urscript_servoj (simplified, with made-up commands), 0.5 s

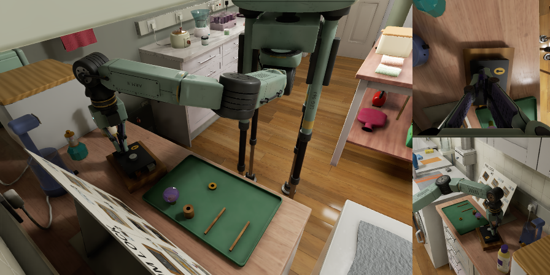R joints 2 106 85 81 75 97 35, 631 -404 89, 0 -1 -100, -86 51 0, 6. Torso joints 554. Base. Camera 1054 85 549, -72 -33 -61, -38 93 -6
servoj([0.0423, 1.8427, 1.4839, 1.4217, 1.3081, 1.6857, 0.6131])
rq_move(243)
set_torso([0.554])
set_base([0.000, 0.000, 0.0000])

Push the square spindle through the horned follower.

servoj([0.0419, 1.8365, 1.4893, 1.4254, 1.3133, 1.6789, 0.6119])
rq_move(255)
set_base([0.000, 0.000, 0.0001])
